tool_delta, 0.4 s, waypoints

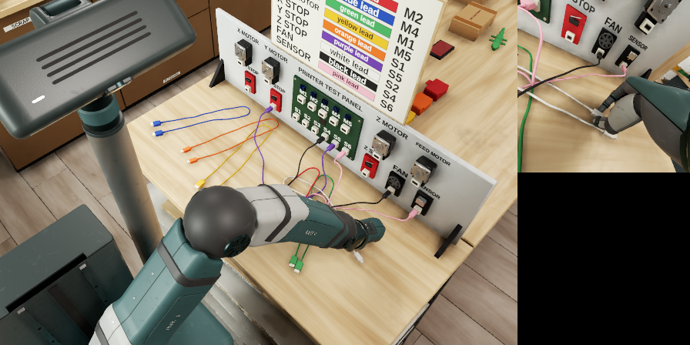R 238 995 568, -6 99 15, 93 0 38, 3, tips 16 34 123, 16 60 125, 6 43 73. Base. Camera 1009, -1 78 62, 100 1 0

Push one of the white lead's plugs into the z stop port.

R499499503500500500497t500507499i501493498m500500495 B500500500
